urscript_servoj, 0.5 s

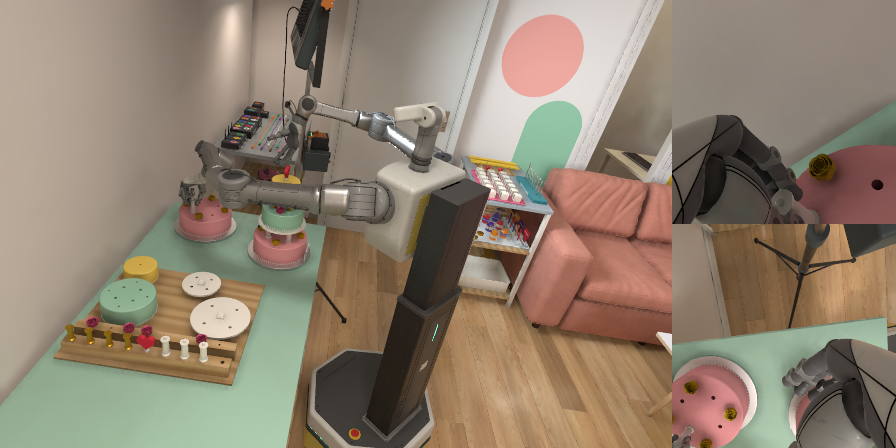R joints 88 36 -67 64 -71 75 -41, 703 72 340, 7 91 -41, -3 -41 -91, 104, tips 9 -10 133, 25 112 135, 6 113 135, -11 113 131. L joints 69 52 -62 62 -134 74 -107, 799 384 134, 3 3 -100, -71 -71 -4, 10, tips 16 -35 134, 26 -61 136, 7 -62 135, -11 -47 60. Torso joints 729. Base. Camera -629 1175 1027, 56 -66 -50, -70 -70 15
servoj([1.5361, 0.6235, -1.1688, 1.1149, -1.2388, 1.3052, -0.7235]) # right
rq_move(0) # right
set_thumb([0.009, -0.010, 0.133]) # right
set_index([0.025, 0.112, 0.135]) # right
set_middle([0.006, 0.113, 0.135]) # right
set_ring([-0.011, 0.113, 0.131]) # right
servoj([1.1985, 0.9127, -1.0740, 1.0833, -2.3407, 1.3001, -1.8691]) # left
rq_move(229) # left
set_thumb([0.016, -0.035, 0.134]) # left
set_index([0.026, -0.061, 0.136]) # left
set_middle([0.007, -0.062, 0.135]) # left
set_ring([-0.011, -0.047, 0.060]) # left
set_torso([0.729])
set_base([0.000, 0.000, 0.0000])

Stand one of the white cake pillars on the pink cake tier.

servoj([1.1974, 0.9104, -1.0746, 1.0803, -2.3415, 1.2977, -1.8694]) # left
rq_move(205) # left
set_thumb([0.015, -0.029, 0.134]) # left
set_index([0.025, -0.068, 0.136]) # left
set_middle([0.007, -0.070, 0.135]) # left
set_ring([-0.011, -0.046, 0.062]) # left
set_base([0.000, 0.000, -0.0004])
